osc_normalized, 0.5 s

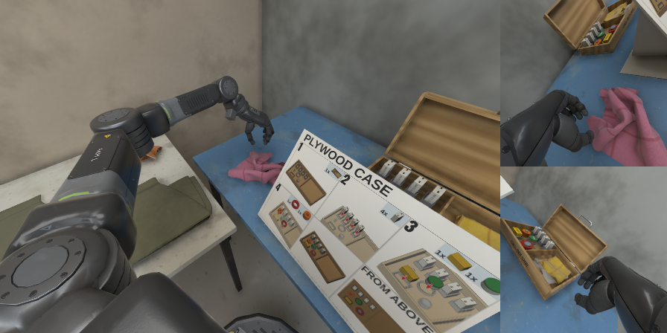R 383 -401 191, 42 8 -91, 89 15 42, 15, tips 15 32 125, 21 62 125, 4 62 125, -13 62 122, -27 64 109. L 581 368 101, 0 0 -100, -63 78 0, 30, tips 15 -24 124, 21 -69 125, 4 -69 125, -13 -70 122, -28 -72 109. Base. Head 35 42. Camera 98 48 560, 56 43 -71, 57 -82 -4

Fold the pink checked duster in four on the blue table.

[0.000, -0.001, 0.000, 0.000, 0.000, 0.000, 0.68, 0.000, 0.000, 0.000, 0.000, 0.000, 0.000, 0.000, 0.000, 0.000, 0.000, 0.000, 0.000, 0.000, 0.000, 0.000, 0.051, 0.000, -0.022, -0.002, 0.003, -0.063, 0.37, 0.000, 0.000, 0.000, 0.000, 0.000, 0.000, 0.000, 0.000, 0.000, 0.000, 0.000, 0.000, 0.000, 0.000, 0.000, 0.000, 0.000, 0.000, 0.000, 0.000]
